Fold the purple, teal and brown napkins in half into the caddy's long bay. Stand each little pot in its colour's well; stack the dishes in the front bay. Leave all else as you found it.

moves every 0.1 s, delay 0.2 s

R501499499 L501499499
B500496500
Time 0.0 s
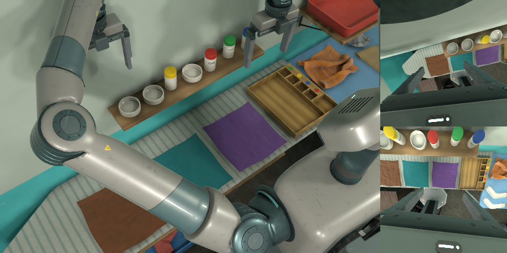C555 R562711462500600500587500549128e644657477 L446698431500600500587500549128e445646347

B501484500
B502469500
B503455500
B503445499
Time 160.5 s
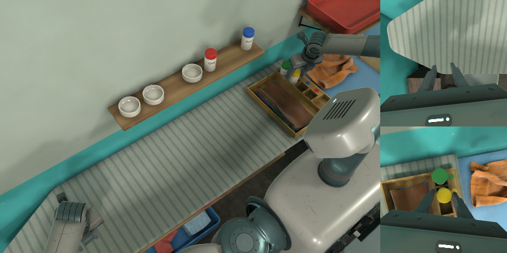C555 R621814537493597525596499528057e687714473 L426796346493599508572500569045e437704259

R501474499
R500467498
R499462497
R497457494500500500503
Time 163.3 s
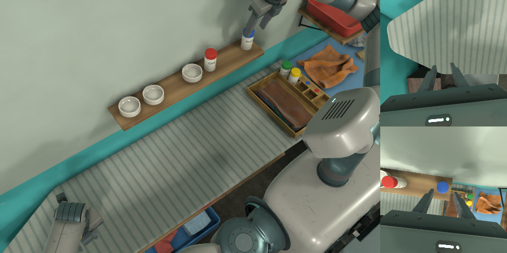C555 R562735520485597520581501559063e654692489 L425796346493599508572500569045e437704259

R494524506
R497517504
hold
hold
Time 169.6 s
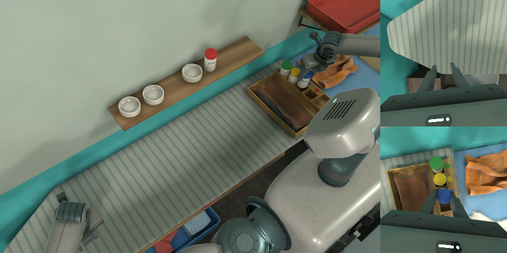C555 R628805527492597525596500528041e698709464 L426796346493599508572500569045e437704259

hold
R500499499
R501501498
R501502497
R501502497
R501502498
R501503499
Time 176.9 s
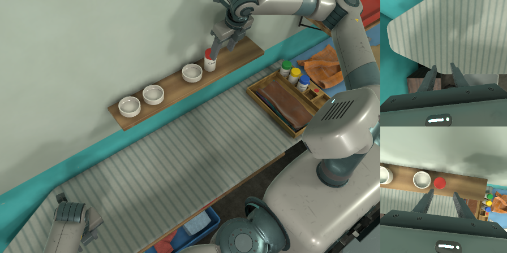C555 R530734490486597521581499559063e622690492 L425796346493599508572500569045e437705259

R486529509e491515501
R490527508e495514501
R495521506e495509500
R497514504
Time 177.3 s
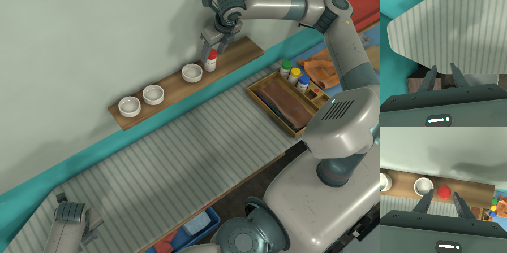C555 R523742493486597521581499559063e616694492 L425796346493599508572500569045e437704259

R499508502
hold
hold
hold
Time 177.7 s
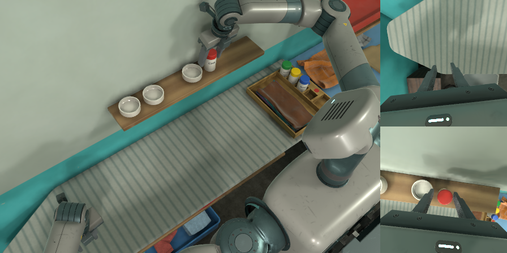C555 R522747495485597521581499559063e615696492 L425796346493599508572500569045e437705259

R502499500
hold
hold
R502499500
R503499500
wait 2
R502499500
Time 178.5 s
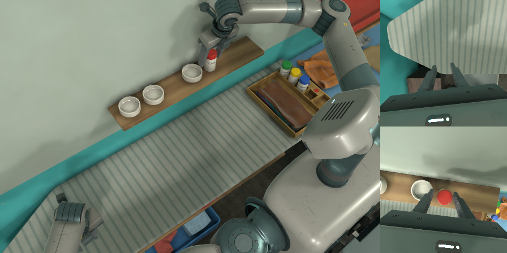C555 R522747495485597521581499559063e615696492 L425796346493599508572500569045e437705259

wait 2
R502499500500500500496
hold
R502499500500500500496
hold
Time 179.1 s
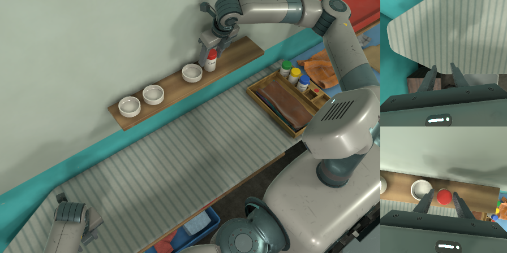C555 R522747495485597521581499559059e615696492 L425796346493599508572500569045e437705259

R501499500500500500496
hold
R501500500500500501496
hold
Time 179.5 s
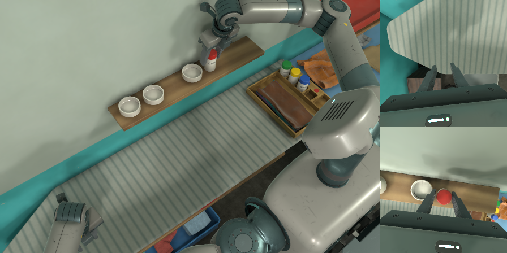C555 R522747495485597521581499559051e615696492 L425796346493599508572500569045e437705259

R502500500500500500496
R502499499500500500500
R502499499500500500496
hold
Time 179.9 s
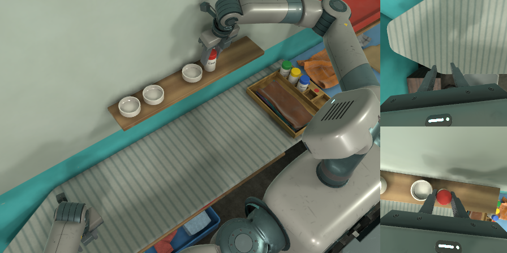C555 R522747495485597521581500559043e615696492 L425796346493599508572500569045e437705259

R501499500500500500496
hold
hold
hold
hold
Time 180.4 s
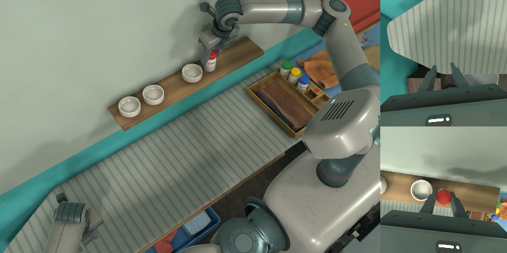C555 R522747495485597521581499559041e615696492 L425796346493599508572500569045e437705259

hold
R502496499
R503493499
R504488497500500501500
R505485496
R509487492
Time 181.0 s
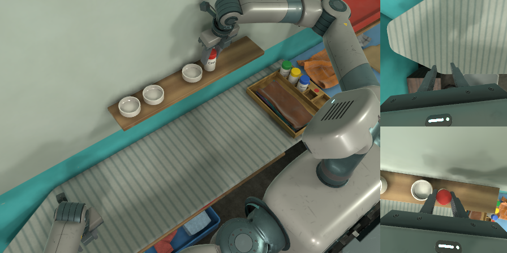C555 R522746495485597521581499559041e615696492 L425796346493599508572500569045e437705259

R514491488
R523497480
R532500474500501500500
R540502471499502500500
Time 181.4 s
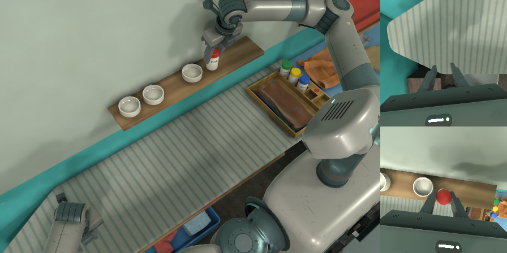C555 R524743493485596521581500559041e617694492 L425796346493599508572500569045e437705259

R545504473499503500500
R543506481499504500500
R540508489
R538511498499504499500e532503498
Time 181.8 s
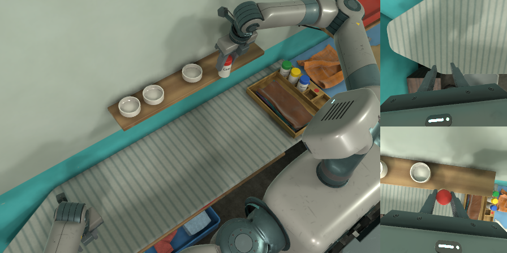C555 R536744484484596522582500557041e625695493 L425796346493599508572500569045e437705259

R539514504500505499500
R541517509500505500500
R543520513500506500500
R545522516500506500500
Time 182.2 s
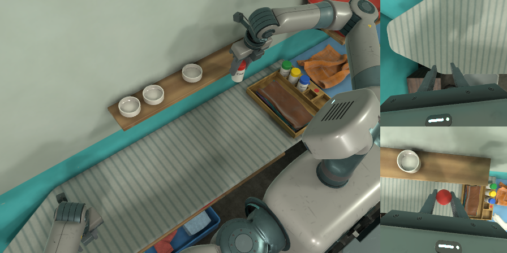C555 R548747483486596522585500553041e636697492 L425796346493599508572500569045e437705259

R546524518500506500500
R547526520500506500500
R548527521500506500500
R548528521500506500500
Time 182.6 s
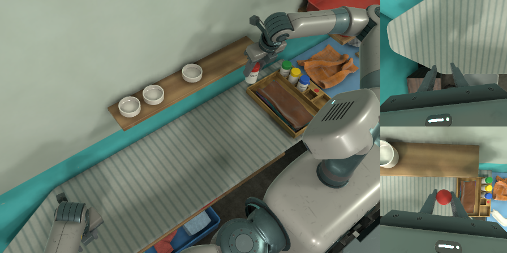C555 R562755488487596523588500547041e651701490 L425796346493599508572500569045e437705259

R548528521500506499500e546509482
R547528519500505499500e545506480 Le498496503
R546527518500505500500
R545525516500505500500
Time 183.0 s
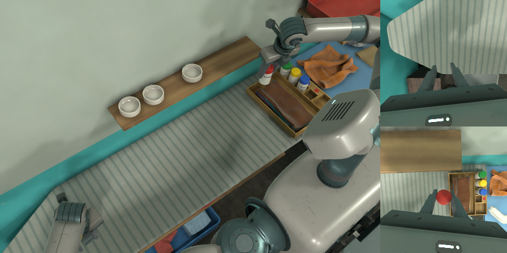C555 R577764495489597524591500542041e668705484 L425796346493599508572500569045e437705259

R545525514500505500500
R546523512501504500500
R547523509501504500500
R547523508501504500500
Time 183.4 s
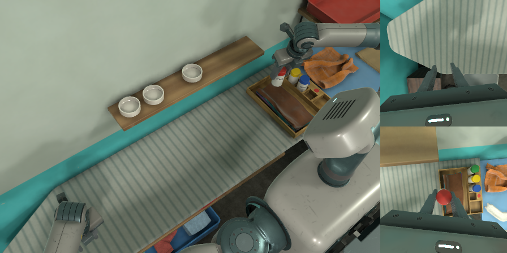C555 R591773500490597524593500537041e681707477 L426796346493599508572500569045e437704259

R547523507500504500500
R547523507500504500500
R546523508500504500500
R545524509500504500500
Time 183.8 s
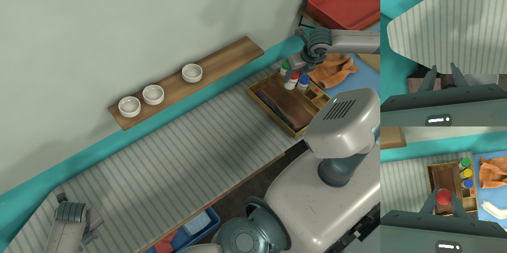C555 R606781503491596525594500533041e693707468 L426796346493599508572500569045e437704259

R543525510
R540526512500502500500
R538527514
R533528516
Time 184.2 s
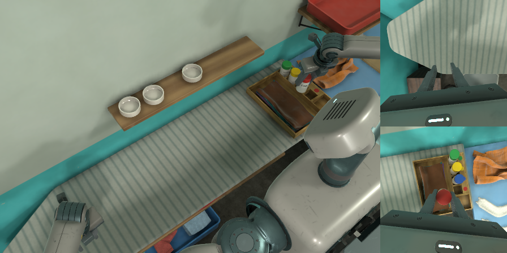C555 R620789506492597525596501529041e702706460 L426796346493599508572500569045e437704259

R529527518
R524526517
R519524516
R515520513
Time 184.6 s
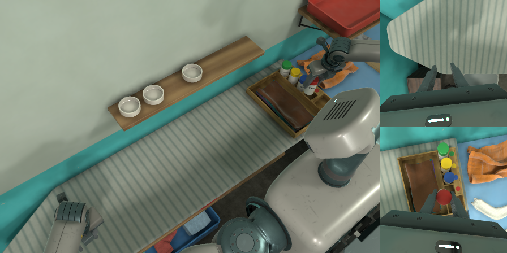C555 R631798511492597525596501528041e706705456 L426796346493599508572500569045e437704259

R511516511
R508512507
R505508505
hold
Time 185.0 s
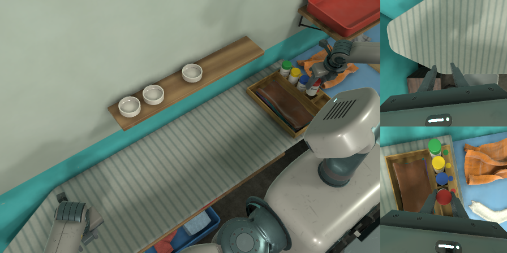C555 R635805516492597525596501528041e706706456 L426796346493599508572500569045e437704259

hold
R500499500500501500500
hold
hold
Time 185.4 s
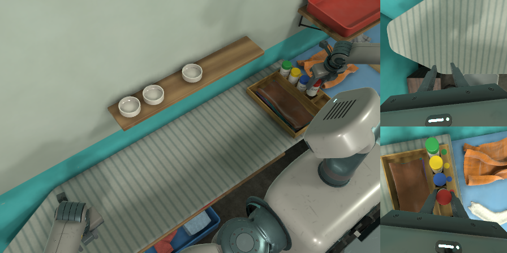C555 R636807517492597525596500528041e706706457 L426796346493599508572500569045e437704259

hold
R501499499
R501501498
R501502498
R500502498
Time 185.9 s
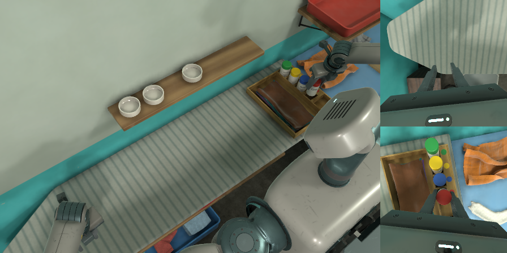C555 R636807517493597525596500528041e705706457 L426796346493599508572500569045e437704259

R500502498
R500503499
R501505499
R501505499
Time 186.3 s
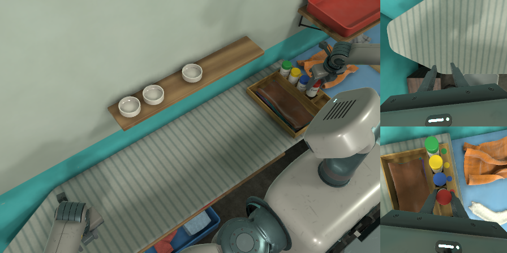C555 R636808516493597525596500528041e705706457 L426796346493599508572500569045e437704259

R501506499
R500505499
R500505499
R500505499
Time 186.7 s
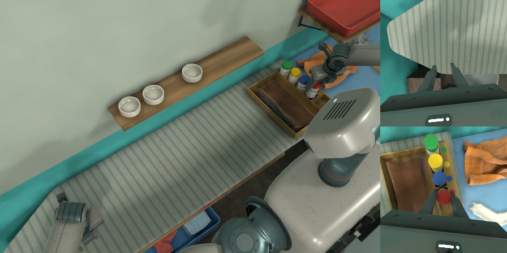C555 R636810516492597525596500528041e705707457 L426796346493599508572500569045e437704259

R501505499
R501506499
R501506499
R500506499
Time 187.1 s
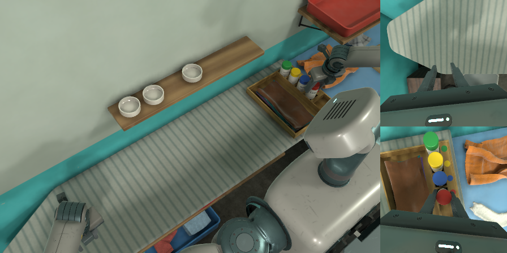C555 R636812516493597525596500528041e704707458 L426796346493599508572500569045e437704259

R500505499
R500505499
R501504500
R500503500
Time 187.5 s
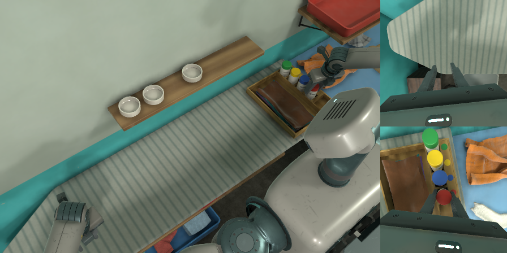C555 R636814516493597525596500527041e704708458 L426796346493599508572500569045e437704259

R500502500
hold
hold
R500499499
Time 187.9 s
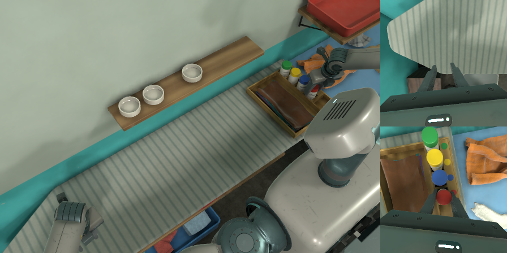C555 R636815516493597525596500527041e703708459 L426796346493599508572500569045e437704259

hold
hold
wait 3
R500499500500500500516
hold
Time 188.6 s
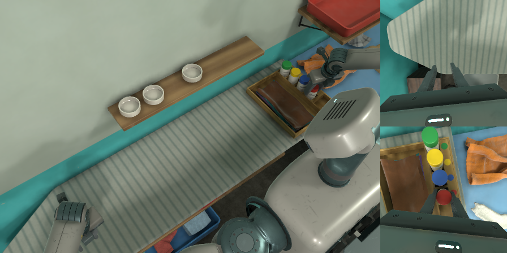C555 R636815516493597525596500528041e703709459 L426796346493599508572500569045e437704259

hold
R501499499
hold
hold
hold
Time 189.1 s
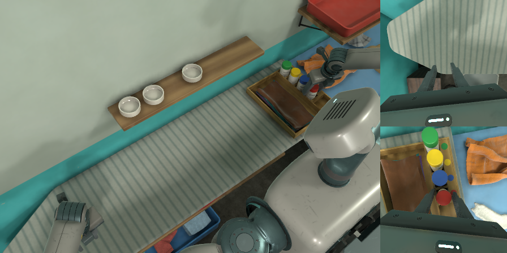C555 R636815517493597525596500527057e703709459 L426796346493599508572500569045e437704259

hold
R499500499
hold
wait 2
R501496499
